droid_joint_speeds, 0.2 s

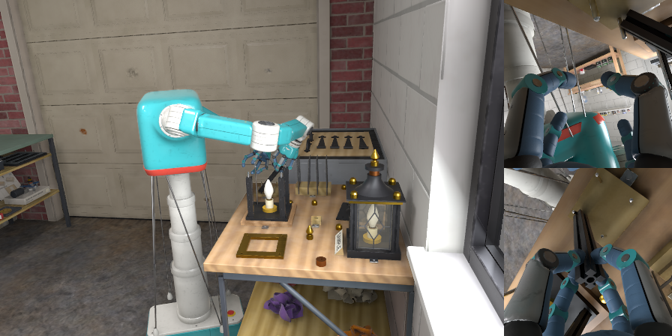R joints 70 44 -68 84 -69 89 -96, 424 -146 131, -43 28 -86, 73 -46 -51, 12, tips 0 -12 123, 13 0 122, 0 13 122, -12 0 123. L joints 50 19 -50 81 -75 87 38, 333 -23 101, -62 -55 -56, 79 -49 -38, 58, tips 0 27 123, 25 0 122, 0 -44 123, -61 0 123. Torso joints 523. Base. Camera 60 -1722 645, 15 94 -30, 98 -17 -6

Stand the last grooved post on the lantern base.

[0.03, 0.04, 0.00, -0.02, 0.02, 0.02, 0.16, 1.00, 0.000, 0.000, 0.000, -0.007, 0.000, -0.005, 0.000, -0.007, -0.006, 0.000, 0.000, 0.000, 0.00, 0.00, 0.00, -0.01, 0.00, 0.00, 0.00, 0.54, 0.000, 0.000, 0.000, 0.000, 0.000, 0.000, 0.000, 0.000, 0.000, 0.000, 0.000, 0.000, 0.001, 0.000, 0.000, 0.00]
